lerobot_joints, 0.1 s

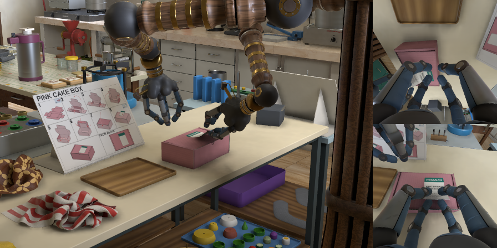R joints 5 87 -145 127 15 -99 -81, 547 -32 124, 82 -1 -57, -37 -76 -52, 28, tips 0 -24 179, 24 0 179, -1 24 179, -23 0 179. L joints 36 85 -109 94 96 -62 -81, 672 84 157, -9 -24 -97, 72 66 -23, 28, tips 0 24 179, 23 0 179, 0 -24 179, -24 0 179. Torso joints 443. Base. Camera -674 1507 734, 63 -72 -29, -75 -66 0
{"right_j1.pos": 4.7, "right_j2.pos": 86.8, "right_j3.pos": -144.5, "right_j4.pos": 127.3, "right_j5.pos": 15.0, "right_j6.pos": -98.8, "right_j7.pos": -81.0, "right_grip.pos": 15, "right_thumb_x.pos": 0.0, "right_thumb_y.pos": -23.7, "right_thumb_z.pos": 179.0, "right_index_x.pos": 23.7, "right_index_y.pos": 0.1, "right_index_z.pos": 178.8, "right_middle_x.pos": -0.5, "right_middle_y.pos": 24.3, "right_middle_z.pos": 179.4, "right_ring_x.pos": -23.4, "right_ring_y.pos": 0.0, "right_ring_z.pos": 178.8, "left_j1.pos": 36.0, "left_j2.pos": 85.1, "left_j3.pos": -109.1, "left_j4.pos": 94.5, "left_j5.pos": 95.9, "left_j6.pos": -62.1, "left_j7.pos": -81.1, "left_grip.pos": 14, "left_thumb_x.pos": 0.0, "left_thumb_y.pos": 23.9, "left_thumb_z.pos": 178.8, "left_index_x.pos": 23.5, "left_index_y.pos": 0.5, "left_index_z.pos": 178.8, "left_middle_x.pos": 0.0, "left_middle_y.pos": -23.7, "left_middle_z.pos": 179.0, "left_ring_x.pos": -23.6, "left_ring_y.pos": -0.3, "left_ring_z.pos": 179.0, "t1.pos": 443.0, "forward.pos": 0.0, "left.pos": 0.0, "turn_left.pos": 0.0}

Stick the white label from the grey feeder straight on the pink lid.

{"right_j1.pos": 4.4, "right_j2.pos": 86.8, "right_j3.pos": -144.1, "right_j4.pos": 126.9, "right_j5.pos": 15.4, "right_j6.pos": -98.6, "right_j7.pos": -81.3, "right_grip.pos": 14, "right_thumb_x.pos": 0.0, "right_thumb_y.pos": -24.1, "right_thumb_z.pos": 178.4, "right_index_x.pos": 24.2, "right_index_y.pos": 0.2, "right_index_z.pos": 178.8, "right_middle_x.pos": -0.7, "right_middle_y.pos": 24.2, "right_middle_z.pos": 179.5, "right_ring_x.pos": -24.1, "right_ring_y.pos": 0.0, "right_ring_z.pos": 178.9, "left_j1.pos": 36.0, "left_j2.pos": 85.1, "left_j3.pos": -109.1, "left_j4.pos": 94.4, "left_j5.pos": 95.9, "left_j6.pos": -62.2, "left_j7.pos": -81.1, "left_grip.pos": 15, "left_thumb_x.pos": 0.0, "left_thumb_y.pos": 23.4, "left_thumb_z.pos": 178.7, "left_index_x.pos": 23.9, "left_index_y.pos": 0.4, "left_index_z.pos": 179.0, "left_middle_x.pos": 0.0, "left_middle_y.pos": -24.1, "left_middle_z.pos": 179.2, "left_ring_x.pos": -24.0, "left_ring_y.pos": -0.5, "left_ring_z.pos": 179.1, "t1.pos": 443.0, "forward.pos": 0.0, "left.pos": 0.2, "turn_left.pos": 0.0}
